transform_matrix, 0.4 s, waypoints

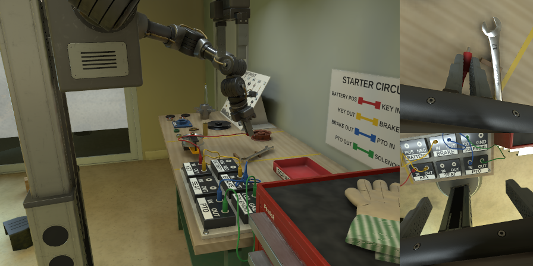R 344 -177 420, 0 0 -100, 0 -100 0, 110. L 590 223 82, 37 6 -93, 15 -99 0, 11. Base. Camera 54 -879 454, 27 92 -29, 96 -29 -3
right matrix: 1.000 0.000 0.001 0.344 0.000 -1.000 0.002 -0.177 0.001 -0.002 -1.000 0.420; gripper: 0.110
left matrix: 0.917 0.151 0.369 0.590 0.140 -0.989 0.057 0.223 0.373 -0.001 -0.928 0.082; gripper: 0.011
base: 0.000 0.000 0.000

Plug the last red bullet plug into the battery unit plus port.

left matrix: 0.970 0.210 -0.120 0.564 0.208 -0.978 -0.026 0.195 -0.123 0.000 -0.992 0.152; gripper: 0.000
